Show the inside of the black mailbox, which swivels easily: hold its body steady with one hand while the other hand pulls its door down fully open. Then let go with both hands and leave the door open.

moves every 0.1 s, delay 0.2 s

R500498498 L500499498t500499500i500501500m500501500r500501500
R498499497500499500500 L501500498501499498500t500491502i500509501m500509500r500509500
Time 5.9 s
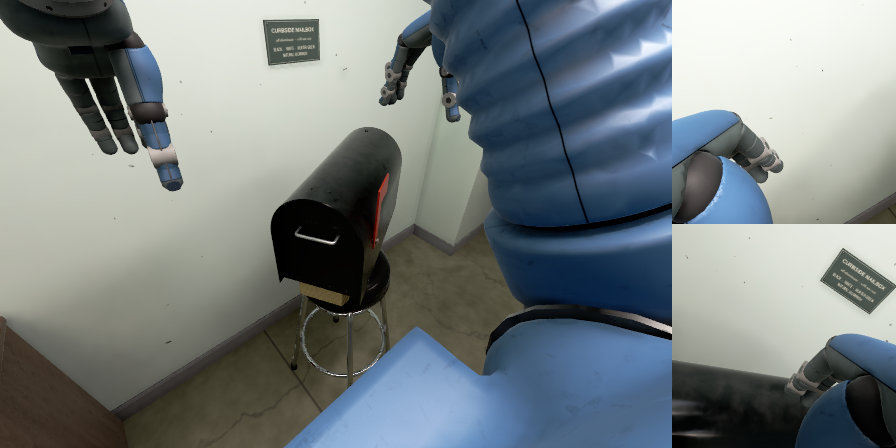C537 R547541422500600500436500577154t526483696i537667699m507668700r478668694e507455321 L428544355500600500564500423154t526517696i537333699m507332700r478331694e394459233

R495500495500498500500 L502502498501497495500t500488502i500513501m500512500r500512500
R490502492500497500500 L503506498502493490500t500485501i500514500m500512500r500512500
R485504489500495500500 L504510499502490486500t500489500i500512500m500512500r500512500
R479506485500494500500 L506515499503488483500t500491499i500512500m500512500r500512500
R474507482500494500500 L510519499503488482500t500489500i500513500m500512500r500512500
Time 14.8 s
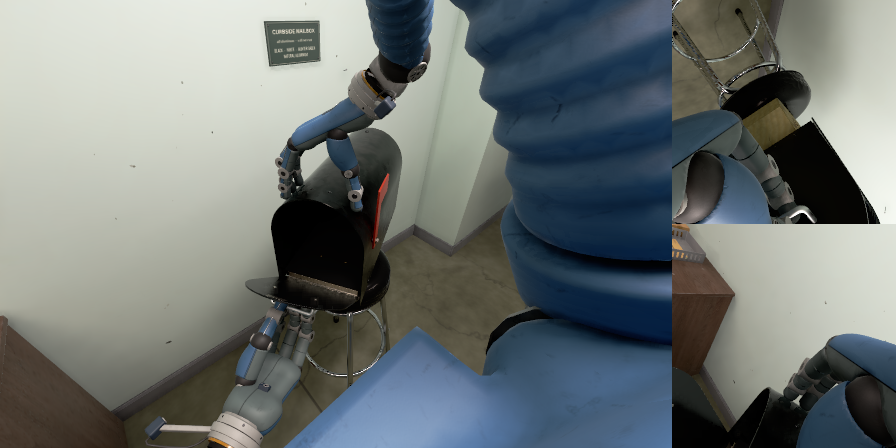C537 R492582388500600500407500535144t526490698i537660699m507661699r478655694e502449301 L471629345526435572477424440000t526436697i536415699m507415699r478413694e381638194

L498534492506501499500e493493517
L498542494508501498500m500503498
L499551495509501497500
L500556499510501497500e521506535
L502553503510501497500e531510536
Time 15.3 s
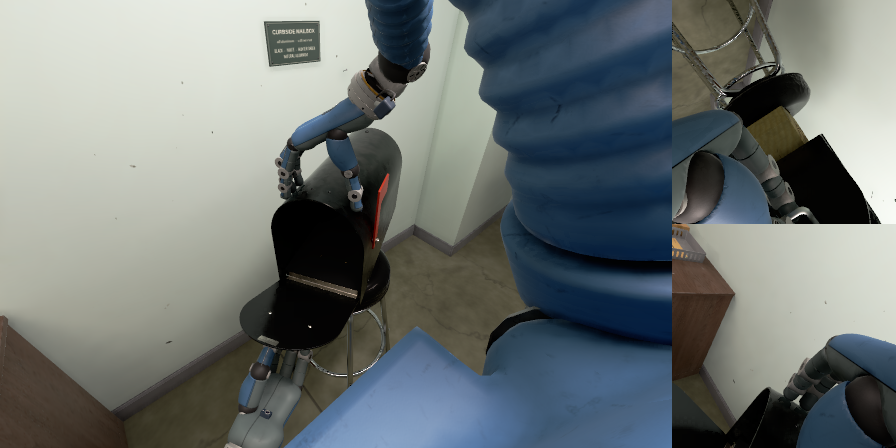C537 R492582388500600501407500536144t526490698i537660699m507661699r478655694e502449301 L469645340522425563474433430000t526439698i537415699m507414699r478413694e383638201

L504546507509501498500e536512533
L505539509506501498500e537511530
L505529509504501499500e531508523
L504520509502501499500
L504510506
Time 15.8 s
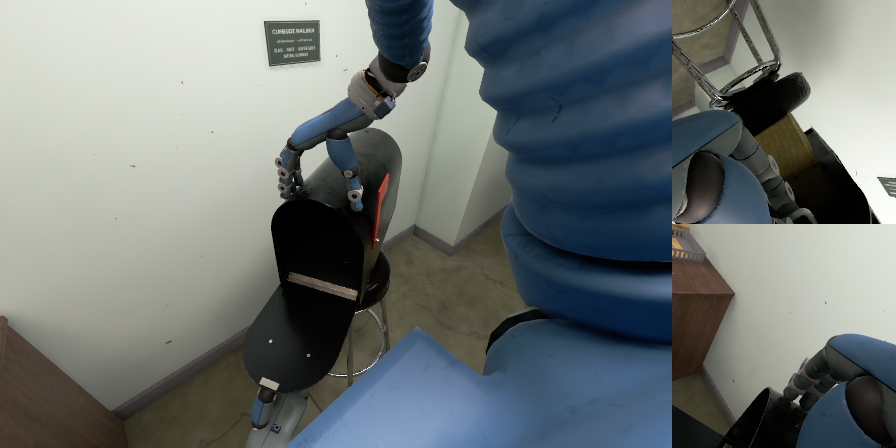C537 R492581388500600501407500535144t527490698i537660699m507661699r478655694e502449301 L469666339517414548470449419000t527439698i537415700m507413699r478412694e400643216

L503503504
hold
hold
hold
Lt500493498i500504499m500503499r500502499
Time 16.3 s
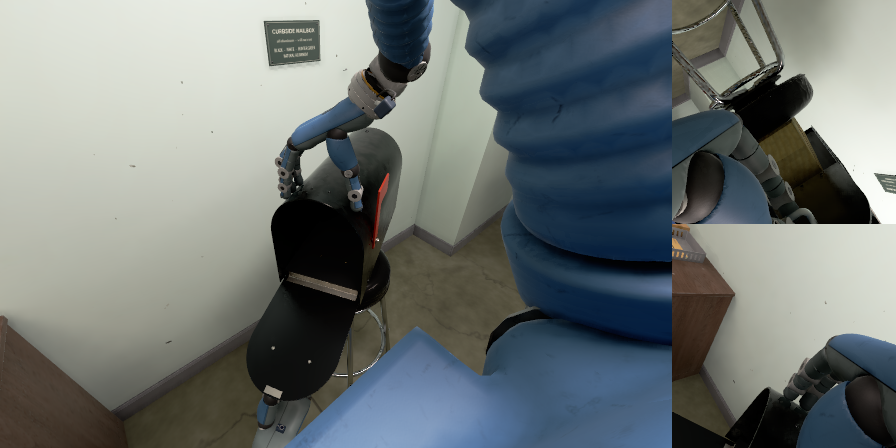C537 R492581388500600501406500535144t527490698i537660699m507661699r478655694e502449301 L470671341516413546469452418000t527438698i537414700m507413699r478412694e404644218

Rt501504501i500496501 L502497502t500499500i500501500m500501500r500501500
R501502497t500501500i500499500m500499500 L501499501t500501500i500499500m500499500r500499500
R501501497t500499500i500501500m500501500r500501500 L501500500t500503500i500497500m500497500r500497500
R501500497t500498500i500502500m500502500r500503500 L500503497t500504500i500496500m500496500r500496500
R500498497t500498500i500502500m500504500r500504500 L498507493t499508500i500491500m500493500r500491500
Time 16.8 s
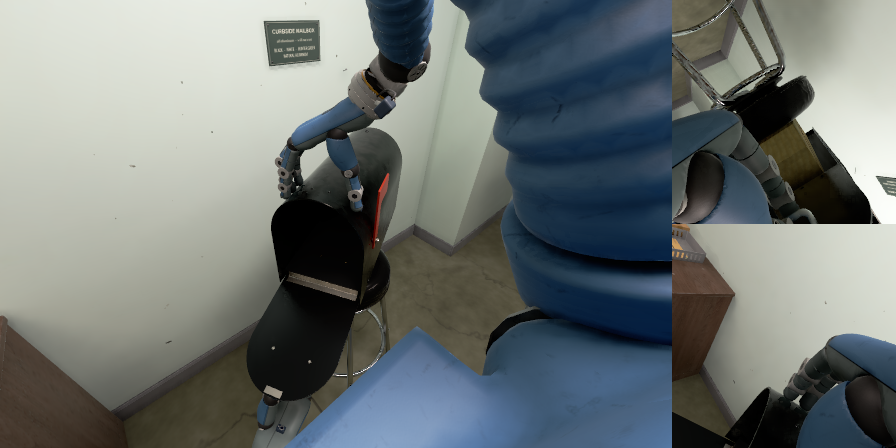C537 R492581388500600500406500535145t526490697i537661699m507661699r478655694e502449301 L470671341517413547469450419001t527440698i537413700m507412699r478411695e404644218

R500493497t500497500i500503500m500504500r500505500 L495510485499500501500t499511501i500492500m500493500r500493499
R500487497t500494498i500505499m500505500r500510500 L491513475497500502500t499510500
R500477498t500495499r500509500 L486511463495500502500t500502500e476499468
R500468497r500506500 L483509454493500503500t500498500e466496458
R503459497i500500501 L480506446492500504500e460492450
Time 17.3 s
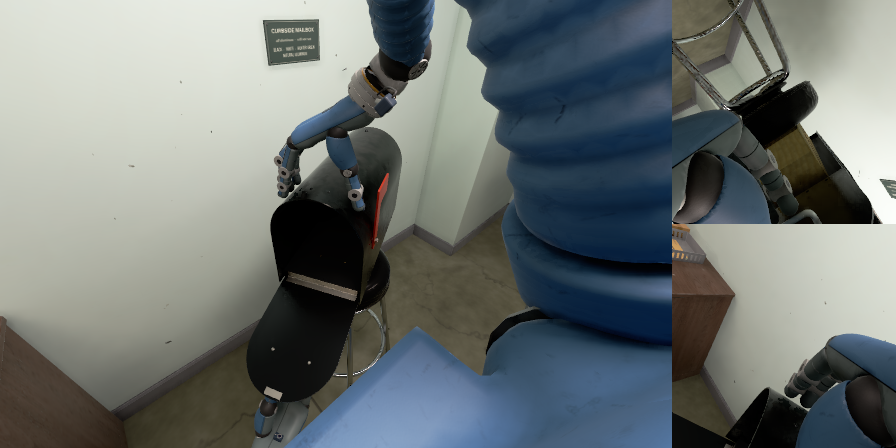C537 R492579387500600500406500535154t526484696i537667698m507667699r478665694e502449298 L468676335518415549470448420021t526450698i537404700m507404699r478402694e400644211

R507454495i500499500m501500500 L479503444491500504500e458487450
R512455495 L480501444491501504500t500499500e459483450
R514460494 L481499446492501504500e463481453
R514470495 L483498454494501503500e471482461
R511480495 L486497463496500502500
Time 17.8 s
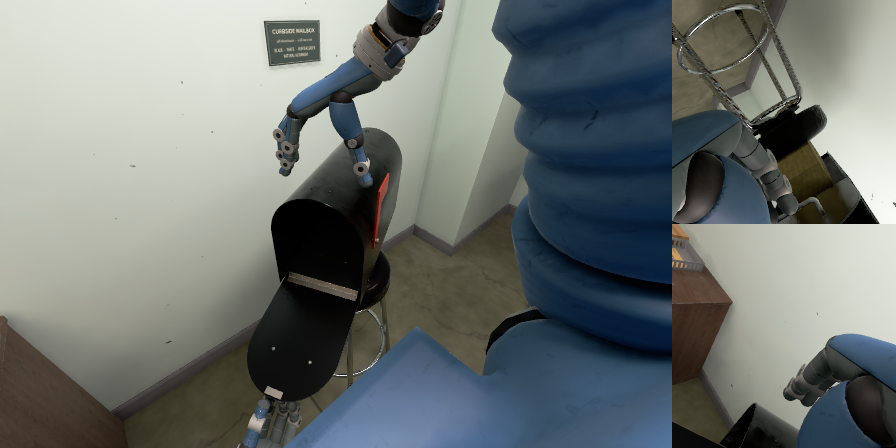C537 R495562387500600501406500535154t526482696i537660701m507668699r478668694e506445289 L460679313522425562473434430018t527448698i537403700m507403699r478402694e381638188

R507489497 L492498478
Rt500501500 L497499490501500501500
hold
hold
hold
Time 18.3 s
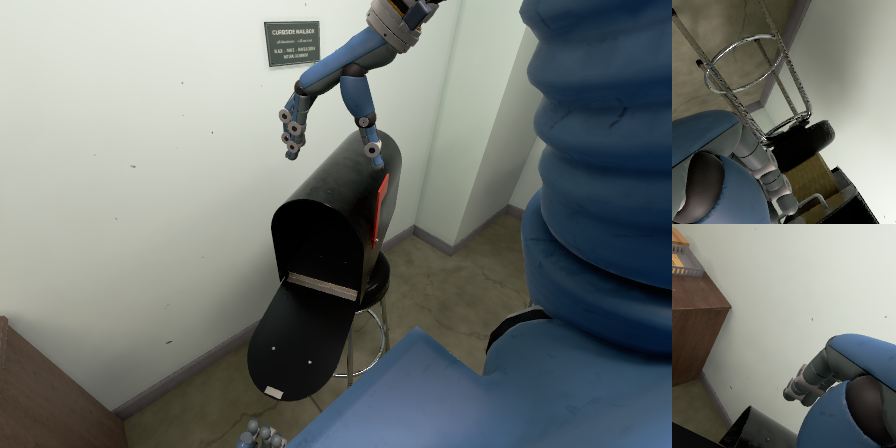C537 R498555386500600500406500535154t526483696i537660701m507668699r478668694e507444287 L455679301525430567475429434018t527447698i537403700m507403699r478402694e375634180

hold
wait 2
L501499500
hold
hold
L500499500
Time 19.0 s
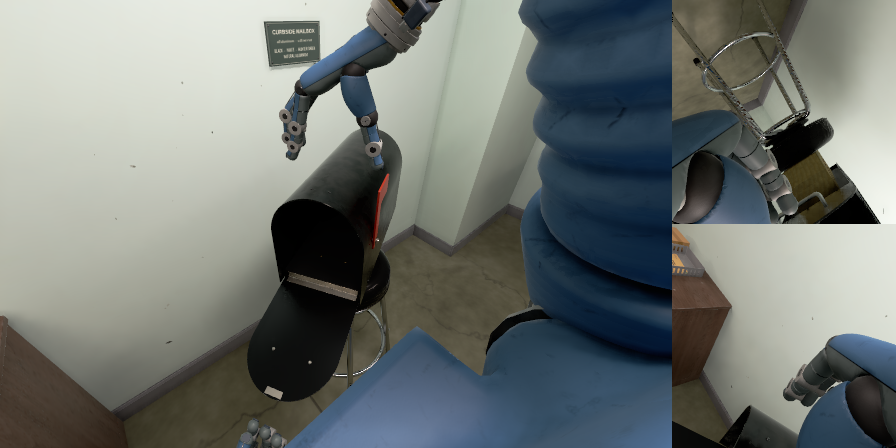C537 R498555385500600500406500535154t526483696i537660701m507668699r478668694e507444287 L455679302525429566475430433018t527447698i537403700m507403699r478402694e376635180

hold
hold
hold
hold
hold
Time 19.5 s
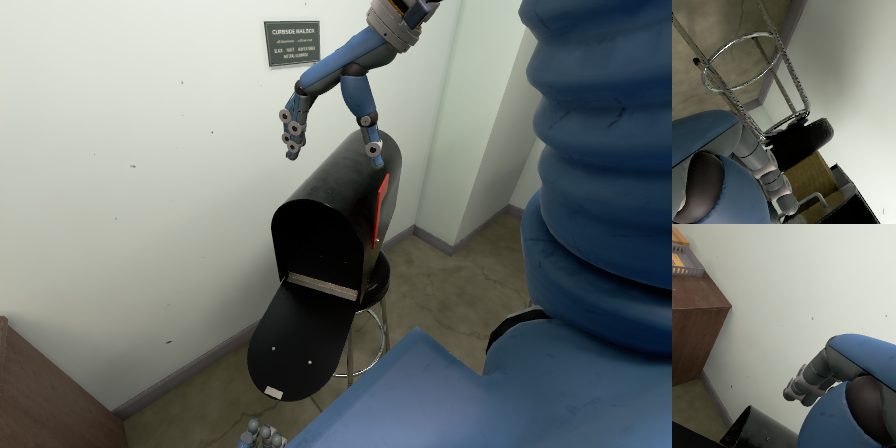C537 R498555385500600500406500535154t526483696i537660701m507668699r478668694e507444286 L455679302525429566475430433018t527447698i537403700m507403699r478402694e376635180

hold
hold
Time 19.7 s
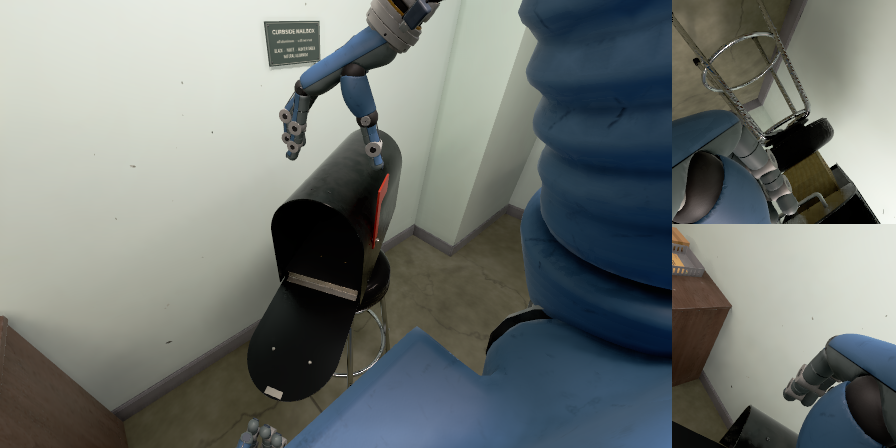C537 R498555385500600500406500535154t526483696i537660701m507668699r478668694e507444286 L455679302525429566475430433018t527447698i537403700m507403699r478402694e376635180

hold
hold
hold
hold
hold
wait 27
done
